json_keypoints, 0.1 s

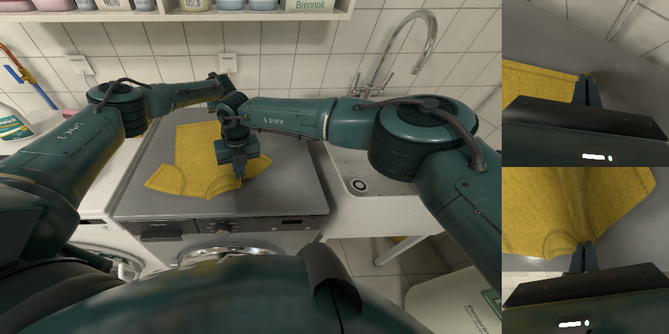R 438 167 48, 1 0 -100, 54 -84 1, 4. L 726 347 50, 54 35 -77, 54 -84 -1, 3. Base. Head 18 47. Camera 105 24 467, 65 21 -74, 31 -95 0
{"right": {"points": [436.6, 167.8, 167.8, 431.6, 177.2, 47.7, 444.6, 157.2, 48.0]}, "left": {"points": [661.3, 305.0, 141.9, 731.9, 337.1, 49.6, 719.4, 356.6, 49.8]}, "base": [0.0, 0.0, 0.000], "head": [0.310, 0.826]}

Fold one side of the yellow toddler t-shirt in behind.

{"right": {"points": [430.5, 167.0, 184.8, 426.7, 173.7, 64.6, 438.0, 157.2, 65.0]}, "left": {"points": [653.8, 307.6, 159.1, 722.9, 342.0, 66.8, 711.6, 358.6, 66.7]}, "base": [0.1, 0.0, 0.000]}
